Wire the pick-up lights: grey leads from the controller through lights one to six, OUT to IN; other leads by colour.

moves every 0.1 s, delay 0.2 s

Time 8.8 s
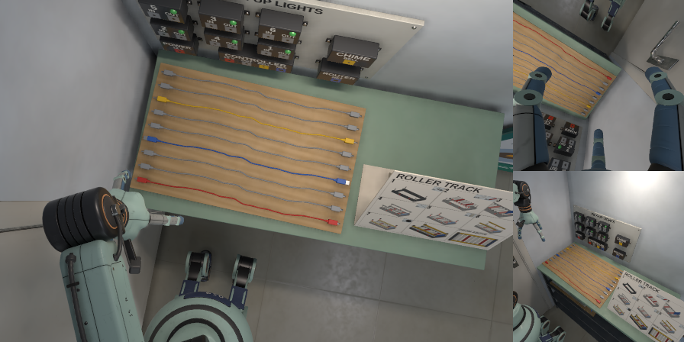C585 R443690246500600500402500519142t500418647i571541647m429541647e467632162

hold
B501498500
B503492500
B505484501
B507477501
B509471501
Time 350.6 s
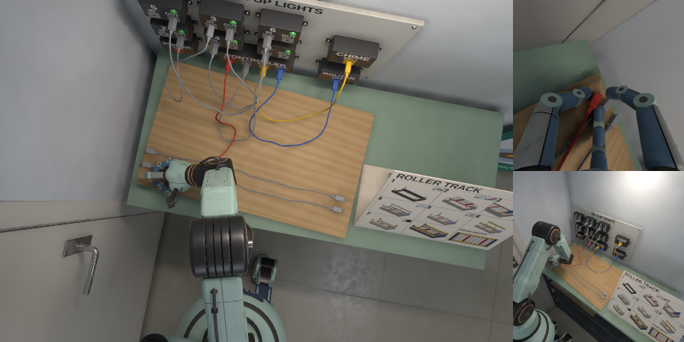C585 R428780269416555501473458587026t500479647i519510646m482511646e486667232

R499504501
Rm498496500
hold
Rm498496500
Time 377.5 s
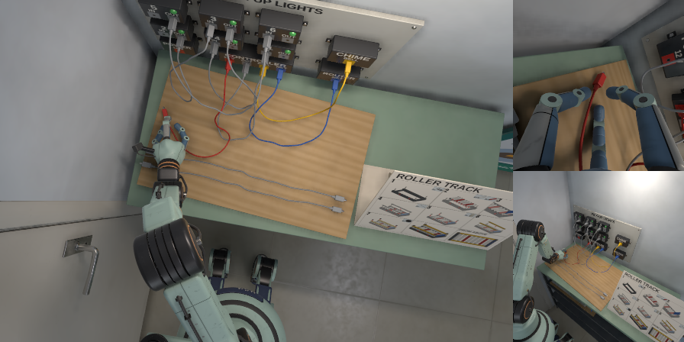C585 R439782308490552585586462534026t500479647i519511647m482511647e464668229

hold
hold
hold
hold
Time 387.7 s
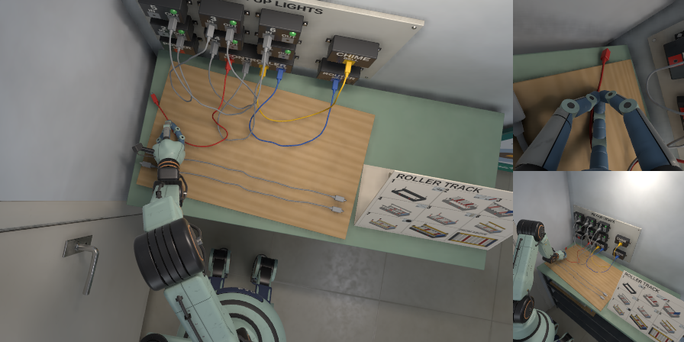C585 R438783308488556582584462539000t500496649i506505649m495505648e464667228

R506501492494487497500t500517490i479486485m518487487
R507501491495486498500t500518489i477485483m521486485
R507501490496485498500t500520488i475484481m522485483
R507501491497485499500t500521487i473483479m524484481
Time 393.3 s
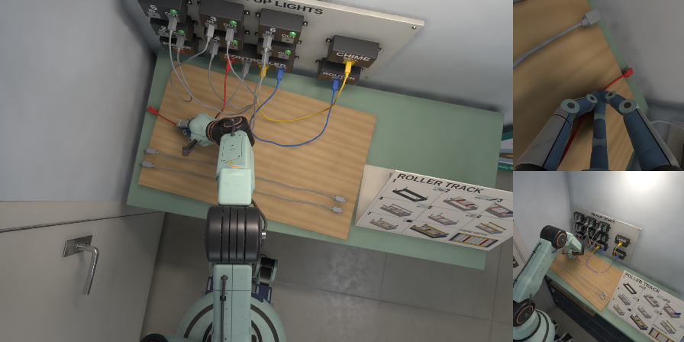C585 R449783307433571521491464593000t500497648i506505649m495506648e492673236

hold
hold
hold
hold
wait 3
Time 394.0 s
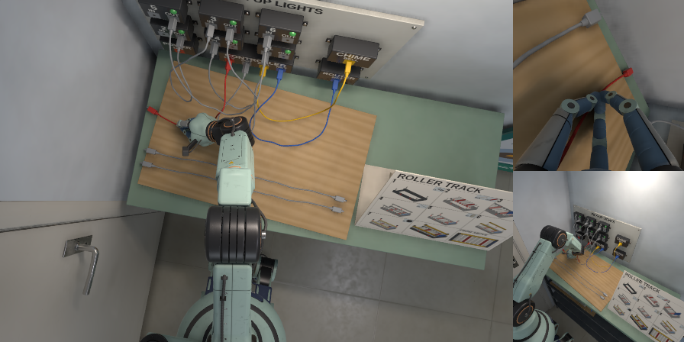C585 R449783307433571521491464593000t500497648i506505649m495506648e492673236

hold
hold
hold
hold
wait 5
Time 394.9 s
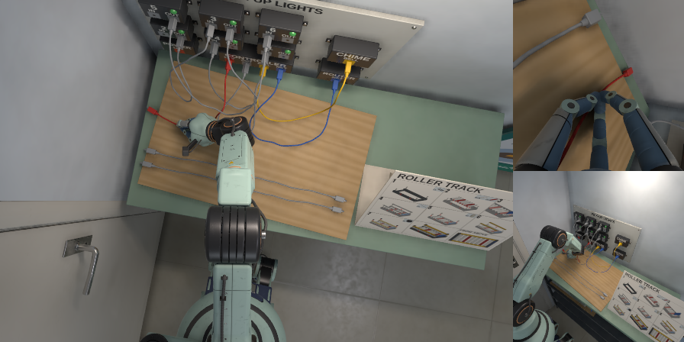C585 R449783307433571521491464593000t500497648i506505649m495506648e492673236

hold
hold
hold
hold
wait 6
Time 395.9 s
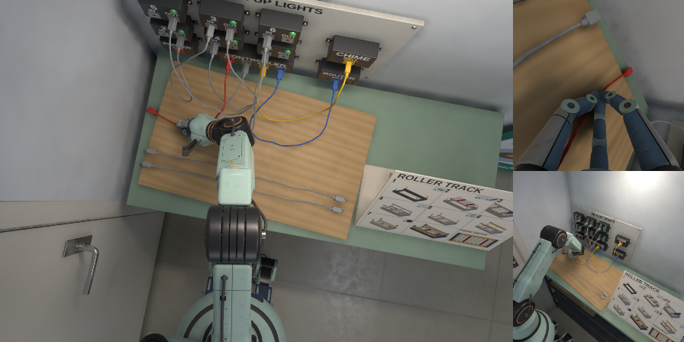C585 R449783307433571521491464593000t500497648i506505649m495506648e492673236

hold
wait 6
R499500500t500518488i476485481m521485483
R498498500t500504494i490493490m508493491
R496492500500502499500t500488498i506502496m492502497
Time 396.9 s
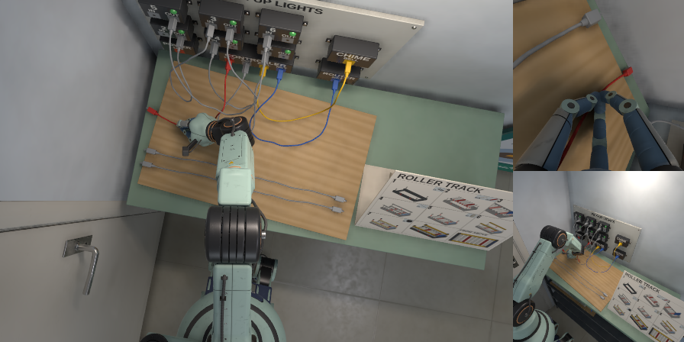C585 R449783307433571521491464593000t500497648i506505649m495506648e492673236

R493487501499503498500t500483499i512506498m487505499
R486484504499504497500
R480485509498506495500
R474491513498507495500
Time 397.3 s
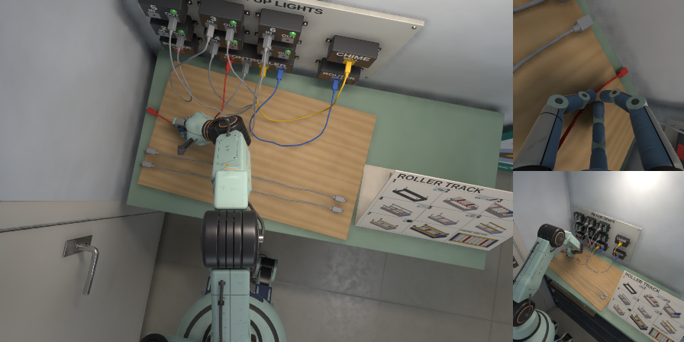C585 R447780307435572522493465594013t500484646i512507646m488507646e490670235

R470498516498507495500
R470502516498507495500
R471501516498506495500
R475501513498505496500
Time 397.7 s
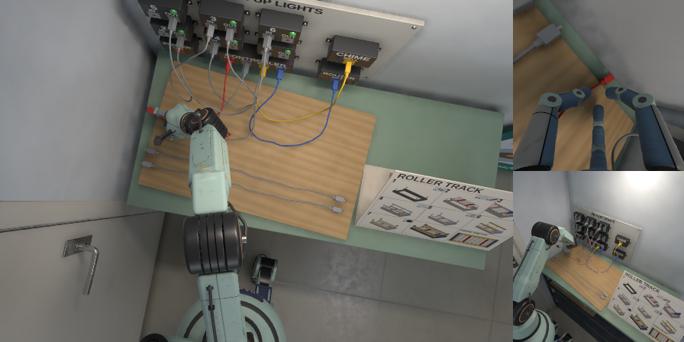C585 R436777313443578526500469595025t500479647i518510647m482510647e483668233

R480501510499504498500
R489500506500503499500
hold
hold
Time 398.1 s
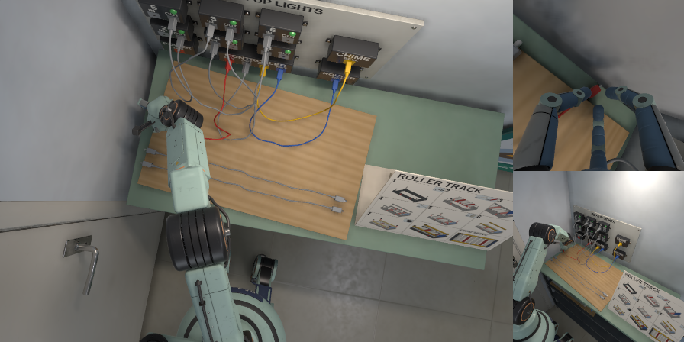C585 R426778318449582528505471596025t500479647i518510647m482510647e476672235

hold
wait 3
R501501500
hold
hold
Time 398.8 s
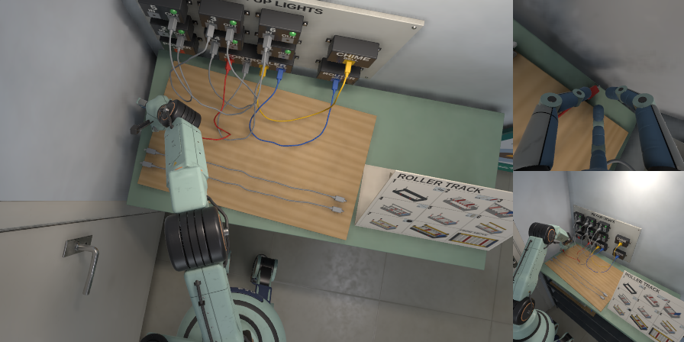C585 R426778319450582528506471595025t500479647i518510647m482510647e475672235

hold
R497504500503499498500
R495508500506499496500
R495510500506499496500
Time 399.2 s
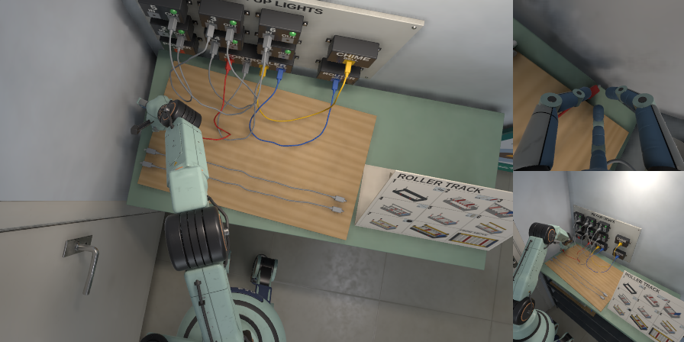C585 R426778319450582529505470595025t500479647i518510647m482510647e475672235

R496510500506499497500
R498510501
R499509501501500499500
R500506501
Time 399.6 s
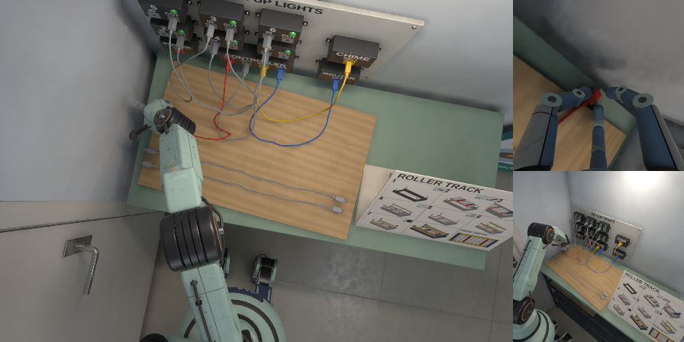C585 R424782319453581535502462592025t500479647i518510647m482510647e473673235

R500502500
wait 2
R500501500t500504500i495497500m505498500
hold
R499501501t500504500m505497500
